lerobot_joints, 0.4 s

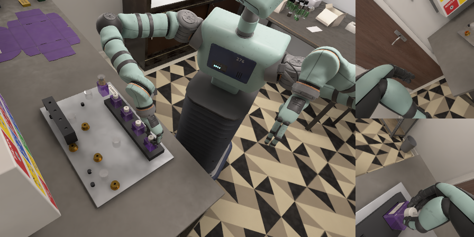R joints 92 64 -81 109 109 -59 1, 505 -113 90, 7 -17 -98, 24 96 -15, 14, tips 13 27 104, 20 53 105, 6 53 105. L joints 99 92 -45 134 128 -110 104, 413 227 311, 0 0 -100, -100 0 0, 81, tips 13 10 103, 18 -89 104, 3 -90 105. Torso joints 183. Base. Camera 905 119 784, -60 -22 -77, -49 86 14
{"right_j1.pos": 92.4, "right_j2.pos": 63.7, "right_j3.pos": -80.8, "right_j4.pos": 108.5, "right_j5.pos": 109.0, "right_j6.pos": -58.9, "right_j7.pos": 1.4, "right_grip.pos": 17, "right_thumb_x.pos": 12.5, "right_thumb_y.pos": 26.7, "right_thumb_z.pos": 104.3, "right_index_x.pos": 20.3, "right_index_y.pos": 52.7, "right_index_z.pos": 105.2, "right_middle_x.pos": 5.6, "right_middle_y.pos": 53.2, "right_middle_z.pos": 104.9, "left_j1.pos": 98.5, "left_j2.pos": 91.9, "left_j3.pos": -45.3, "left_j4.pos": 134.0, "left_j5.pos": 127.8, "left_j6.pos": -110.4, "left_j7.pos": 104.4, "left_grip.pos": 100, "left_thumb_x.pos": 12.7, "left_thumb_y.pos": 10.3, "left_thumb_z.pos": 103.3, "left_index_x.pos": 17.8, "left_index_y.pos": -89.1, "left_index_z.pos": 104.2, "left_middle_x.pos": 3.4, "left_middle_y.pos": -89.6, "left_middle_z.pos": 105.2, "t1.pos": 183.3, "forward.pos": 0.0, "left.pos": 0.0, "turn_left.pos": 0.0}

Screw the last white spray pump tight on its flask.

{"right_j1.pos": 101.4, "right_j2.pos": 60.6, "right_j3.pos": -90.3, "right_j4.pos": 116.9, "right_j5.pos": 85.1, "right_j6.pos": -72.8, "right_j7.pos": 80.7, "right_grip.pos": 0, "right_thumb_x.pos": 14.1, "right_thumb_y.pos": 40.2, "right_thumb_z.pos": 100.2, "right_index_x.pos": 19.2, "right_index_y.pos": 47.1, "right_index_z.pos": 103.3, "right_middle_x.pos": 5.2, "right_middle_y.pos": 47.2, "right_middle_z.pos": 103.1, "left_j1.pos": 98.5, "left_j2.pos": 91.9, "left_j3.pos": -45.3, "left_j4.pos": 134.0, "left_j5.pos": 127.7, "left_j6.pos": -110.4, "left_j7.pos": 104.4, "left_grip.pos": 100, "left_thumb_x.pos": 12.7, "left_thumb_y.pos": 10.3, "left_thumb_z.pos": 103.3, "left_index_x.pos": 17.8, "left_index_y.pos": -89.1, "left_index_z.pos": 104.2, "left_middle_x.pos": 3.4, "left_middle_y.pos": -89.6, "left_middle_z.pos": 105.2, "t1.pos": 183.3, "forward.pos": 0.1, "left.pos": 0.1, "turn_left.pos": 0.0}
